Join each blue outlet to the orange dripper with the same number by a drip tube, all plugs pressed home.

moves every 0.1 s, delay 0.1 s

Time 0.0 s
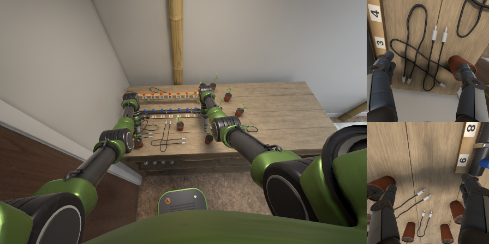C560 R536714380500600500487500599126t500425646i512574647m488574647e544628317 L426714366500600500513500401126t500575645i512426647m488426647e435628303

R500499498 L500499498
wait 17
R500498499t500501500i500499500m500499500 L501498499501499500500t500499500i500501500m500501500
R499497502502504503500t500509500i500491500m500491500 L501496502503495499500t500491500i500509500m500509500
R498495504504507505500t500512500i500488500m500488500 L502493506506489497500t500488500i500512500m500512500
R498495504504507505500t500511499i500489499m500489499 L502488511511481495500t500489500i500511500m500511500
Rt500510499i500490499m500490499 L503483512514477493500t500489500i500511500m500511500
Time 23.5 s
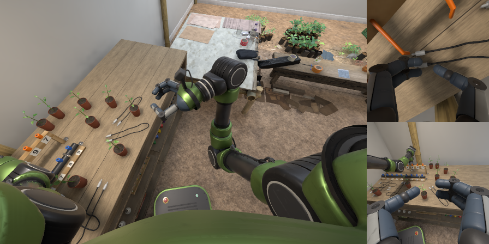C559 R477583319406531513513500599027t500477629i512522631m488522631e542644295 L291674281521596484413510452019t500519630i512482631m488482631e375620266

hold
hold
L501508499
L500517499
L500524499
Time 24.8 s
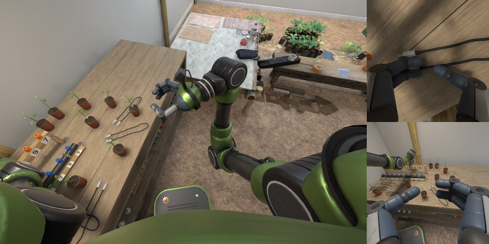C560 R476583319406531512513500599027t500477629i512522631m488522631e541644295 L286684278520597484413510452019t500519630i512482631m488483628e370614265

L495501491t500502501m500498504
L501493496t500504502
R502499499 L502485498t500505502
L502476498
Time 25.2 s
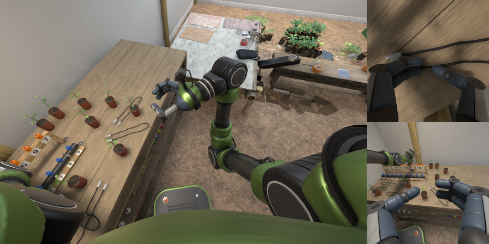C559 R477583319406531513513500599027t500477629i512522631m488522631e541644295 L284684275520597484413510452018t500517629i512482631m488481632e367610265

L502472499t500501500m500501498
L502478499t500499500
Lm500501498
hold
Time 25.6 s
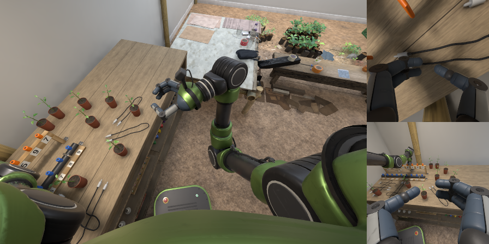C559 R477583319406531513513500599027t500477629i512522631m488522631e542644295 L284676275520597484413510452021t500520630i512482631m488482631e370613264

hold
hold
L503500500504495500500
L505501502508488501500
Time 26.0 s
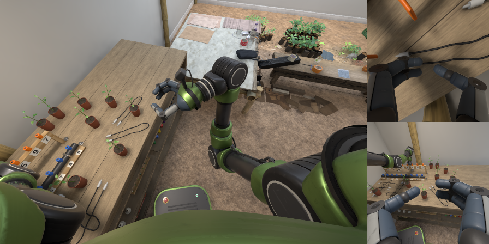C559 R477583319406531513513500599027t500477629i512522631m488522631e542644295 L284676275520597483413510452020t500519630i512482631m488482631e370613264

L506502504513479502500
L506502506517472502500
L505501507520467502500
L504498509521465501500
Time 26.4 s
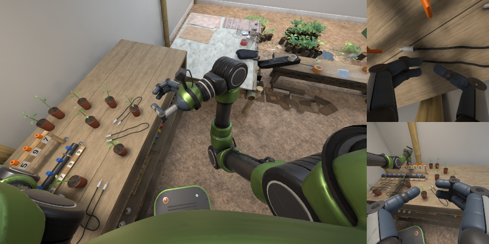C559 R477583319406531513513500599027t500477629i512522631m488522631e542644295 L285677277520598501425516436020t500519630i512482631m488482631e370615261

L502496509521464500500
L500494508521463500500
L498492507520462499500
L497490505519462498500
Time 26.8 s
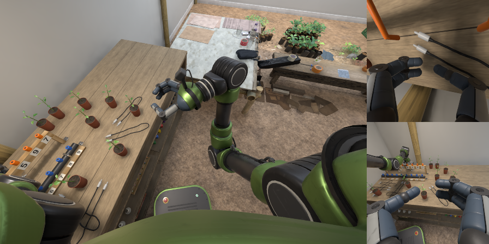C559 R477583319406531512513500599027t500477629i512522631m488522631e542644295 L285676281511594533458535416020t500519630i512482631m488482631e371618256

L495488504519462497500
L493487502519462496500
L493487500518462495500
L492486498518462494500
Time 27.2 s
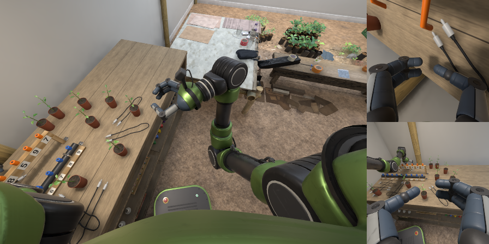C559 R477583320406531513513500599027t500477629i512522631m488522631e542644295 L283673284493583555500555417020t500519630i512482631m488482631e372621252

L492486497517462492500
L492487496517462491500
L491487496517462490500
L491488496517462489500
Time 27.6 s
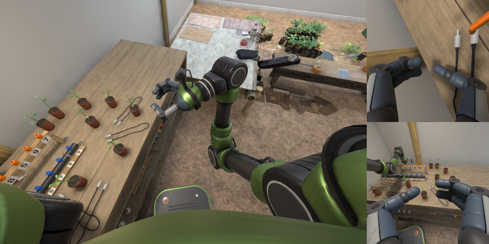C559 R477583320406531513513500599027t500477629i512522631m488522631e542644295 L279668284471572563540569440020t500519630i512482631m488482631e374624247

L491489497517462488500
L492491497517463487500
L492493497516463486500
L493494498516464484500
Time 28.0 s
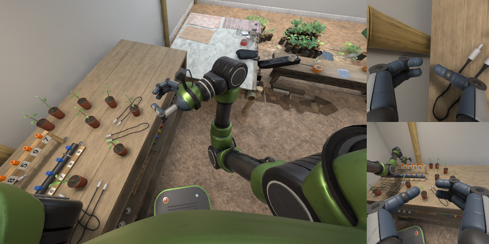C559 R477583320406531513513500599027t500477629i512522631m488522631e542644295 L275664283452565559569569480020t500519630i512482631m488482631e376626245

L494496499515464483500
L495499500514464482500
L496502500513464481500
L497503500513465480500
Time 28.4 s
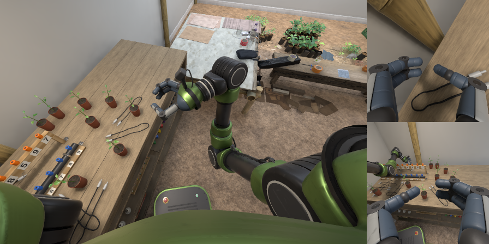C559 R477583320406531513513500599027t500477629i512522631m488522631e542644295 L272663282441566547581553526020t500519630i512482631m488482631e377627244

L500505500512465479500
L502507499511465478500
L504509499509465477500
L506510498508465476500
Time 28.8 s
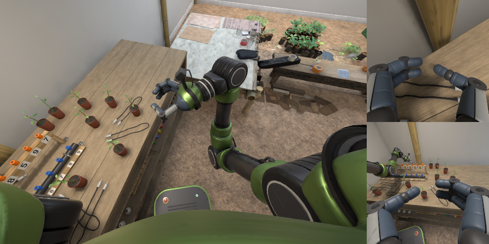C559 R477583320406531513513500599027t500477629i512522631m488522631e542644295 L271665282442576531571527566020t500519630i512482631m488482631e377627245

L508510497506465476500
L510511495504465476500
L512510494503465476500
L514510494502465477500
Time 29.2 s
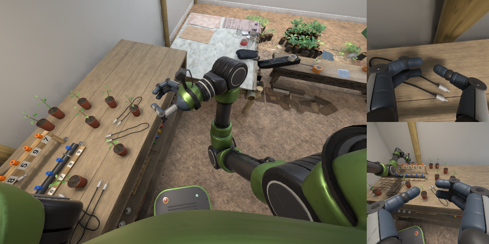C559 R477583320406531513513500599027t500477629i512522631m488522631e542644295 L274670281457589515540504591020t500519630i512482631m488482631e376626246

L515508495501464477500
L515507495501464478500
L514505495500463479500
L514504495500463480500
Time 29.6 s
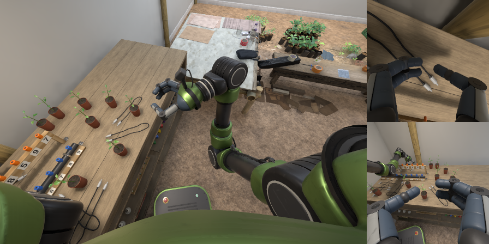C559 R477583320406531513513500599027t500477629i512522631m488522631e542644295 L279674279480598503498496600020t500519630i512482631m488482631e376626248

L512502497500465483500
L510500498500468485500
L508499499500472488500
L506499499499476491500
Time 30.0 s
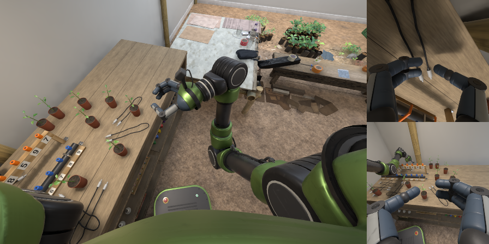C559 R477583320406531513513500599027t500477629i512522631m488522631e542644295 L283675278502600499456502590020t500519630i512482631m488482631e375625249

L505499499499481493500
L503499499499485495500
L502498499
L501498499500496499500
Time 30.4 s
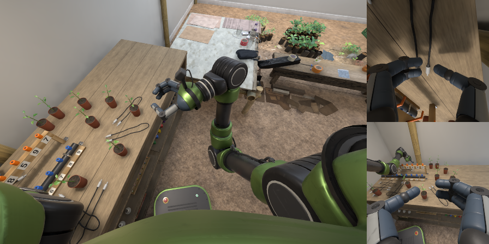C559 R477583320406531513513500599027t500477629i512522631m488522631e542644295 L285675278512599500435508575020t500519630i512482631m488482631e375624250

hold
hold
L502499499
hold
hold
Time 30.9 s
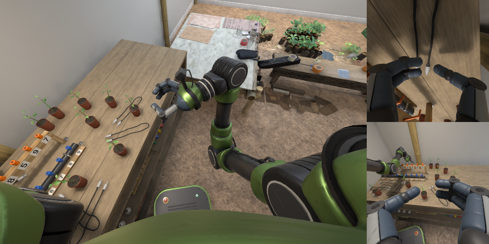C559 R477583320406531513513500599027t500477629i512522631m488522631e542644295 L285675278513599501432509573020t500519630i512482631m488482631e375624250

L506499504500505501500
L510499508499511502500
L515499512499516502500
L517499513499518502500
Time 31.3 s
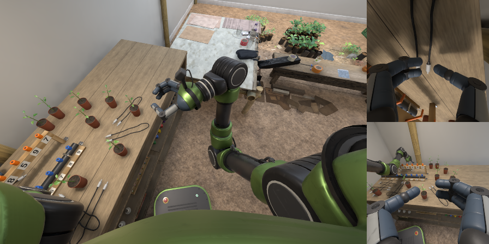C559 R477583320406531513513500599027t500477629i512522631m488522631e542644295 L287675279512599499438508578020t500519630i512482631m488482631e376625250

L516499511499516502500
L513499508499513502500
hold
hold
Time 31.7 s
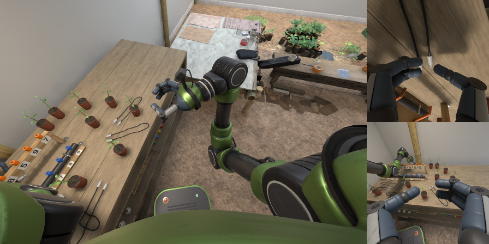C559 R477583320406531513513500599027t500477629i512522631m488522631e542644295 L292675283509599495453508588020t500519630i512482631m488482631e379628252

hold
hold
L502509500500501500500
L502518500501502499500
L502526500501503499500
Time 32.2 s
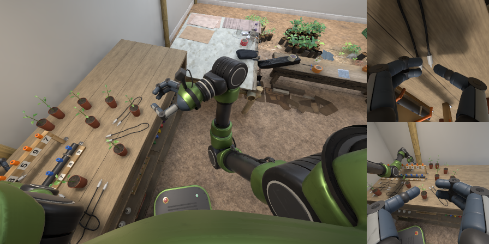C559 R477583320406531513513500599027t500477629i512522631m488522631e542644295 L292677283509599495455508589020t500519630i512482631m488482631e379628252

L501526500
L501523500
L501518499
L502512499
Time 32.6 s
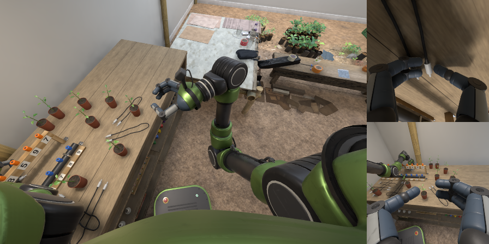C559 R477583320406531513513500599027t500477629i512522631m488522631e542644295 L292685284510599496457508590019t500519630i512482631m488484628e379628252

L503511498m500497503
Lm500496504
Lt500501501m500495505
hold
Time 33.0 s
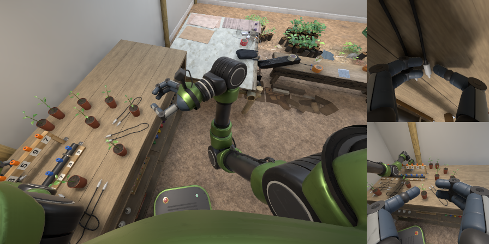C559 R476583320406531513513500599027t500477629i512522631m488522631e541644295 L291686284509599496457508590018t500518629i512482631m488485627e377627252

Lt500502501m500494506
Lm500494507
Lt500497501i500504500m500499505
Lt500496501i500505500m500501503
Lt500495500i500505500m500502502
Lt500495500i500505500m500502502
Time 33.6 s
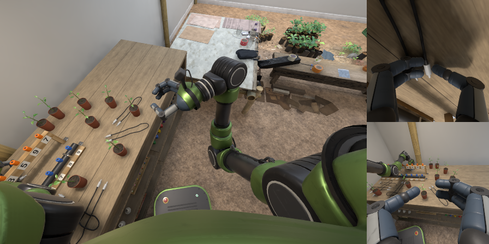C559 R476583320406531513513500599027t500477629i512522631m488522631e541644295 L291686284510599495457509590012t500515629i512486631m488487628e377627253

Lm500501503
Lt500501501i500499500m500501503
Lt500499499i500502499m500498502
Lt500496498i500504498m500500501
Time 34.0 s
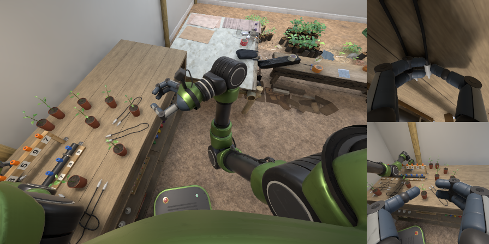C559 R476583320406531513513500599027t500477629i512522631m488522631e541644295 L291686284510599495457508590008t500513629i512487631m488489628e377627253

Lt500493496i500506497m500501500
Lt500494497m500501501
hold
hold
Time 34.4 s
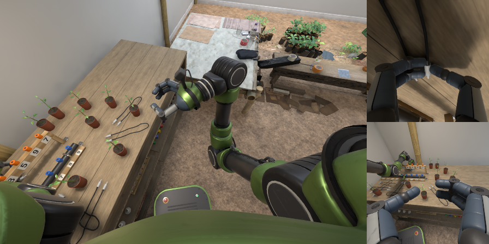C559 R476583320406531513513500599027t500477629i512522631m488522631e541644295 L291686284510599495457509590005t500511628i512489630m488489627e377627253

L504506498t500496498i500503498m500501501
L503503498t500501499i500499499m500498502
L503501499t500506501i500495500m500494503
L503499499t500507501i500493500m500493503
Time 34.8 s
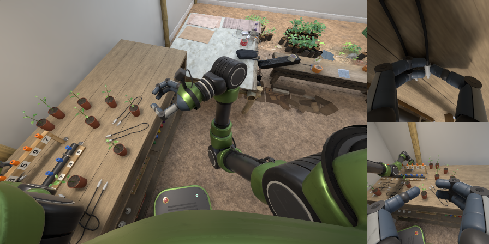C559 R476583320406531513513500599027t500477629i512522631m488522631e541644295 L291686284510599495457509590007t500512628i512488630m488489627e378627252

L503493499t500507502i500494501m500493504
L503486498t500503501m500493504
L502478498i500499500
L501473499m500499500
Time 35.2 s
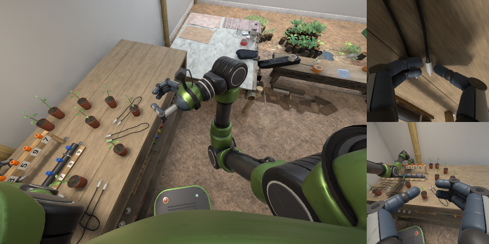C559 R477583319406531513513500599027t500477629i512522631m488522631e542644295 L292683284510599496457508590021t500519630i512482631m488481631e379628252

L501476499m500501499
L501482499m500502499
hold
hold
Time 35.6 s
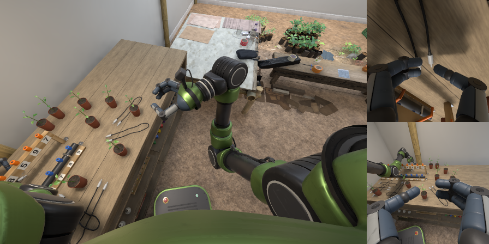C559 R477583320406531513513500599027t500477629i512522631m488522631e542644295 L292676284510599496457508590020t500519630i512482630m488481631e379628252

hold
hold
hold
hold
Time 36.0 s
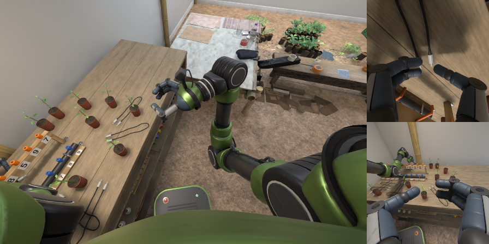C559 R477583320406531513513500599027t500477629i512522631m488522631e542644295 L292675284510599496457508590020t500519630i512482630m488482631e379628252

hold
L497498497499504503500
L492498494499509506500
L485497488498516510500
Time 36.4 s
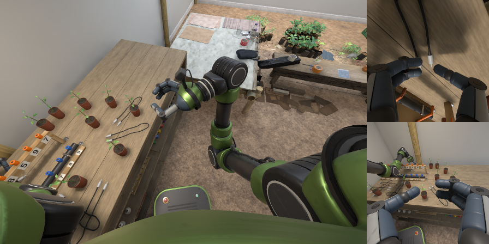C559 R477583320406531513513500599027t500477629i512522631m488522631e542644295 L292675283508600495459508591020t500519630i512482630m488482631e379628252

L481496483498520513500
L479495478497522514500
L481496474497521514500
L485496475496519512500
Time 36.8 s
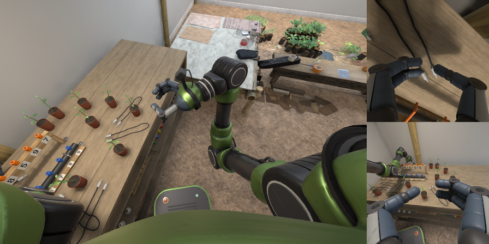C559 R477583319406531513513500599027t500477629i512522631m488522631e542644295 L284674277491599492480506598020t500519630i512482630m488482631e378627250

L489497477496516511500
L493497483497513508500
L496498488498510506500
L498498493
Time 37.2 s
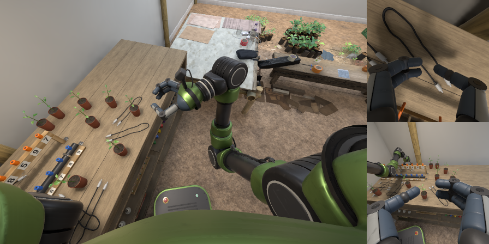C559 R477583320406531513513500599027t500477629i512522631m488522631e542644295 L280674270478597491499509600020t500519630i512482630m488482631e378628247

hold
hold
hold
L501509499499500500500
L500520499
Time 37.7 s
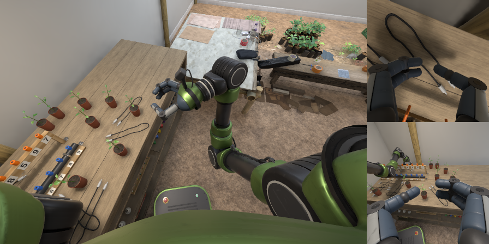C559 R477583320406531513513500599027t500477629i512522631m488522631e542644295 L279674269475597491502510600020t500519630i512482630m488482631e378628246

L500527499
L500526500
L501521500
L501515500
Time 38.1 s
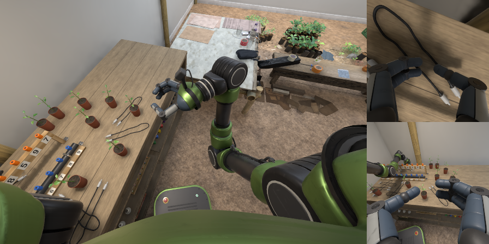C559 R477583320406531513513500599027t500477629i512522631m488522631e542644295 L279683269476596490502510599020t500519630i512482630m488482631e378628246

L501508499
L500504497
L498504495
L495504492t500502501
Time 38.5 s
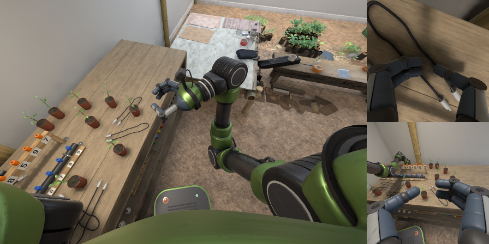C559 R477583320406531513513500599027t500477629i512522631m488522631e541644295 L278685269475596491502510599019t500518628i512482630m488482631e377628246

L490503488t500502502
L487503484
L485503482
L485503482
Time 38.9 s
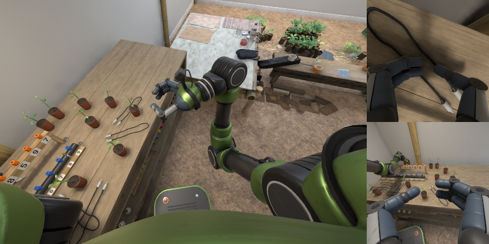C559 R476583320406531512513500599027t500477629i512522631m488522631e541644295 L274685266475596491502510599020t500519628i512482630m488482631e374625245

L485503482t500501503
L485504482
L484504482
L485504482
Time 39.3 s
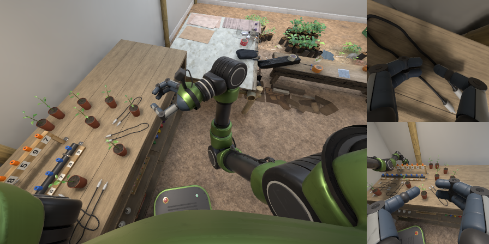C559 R476583320406531513513500599027t500477629i512522631m488522631e541644295 L269685261475596491502510600020t500519629i512482630m488482631e368618243

L490504487
L495503491
L499497495
L501488496
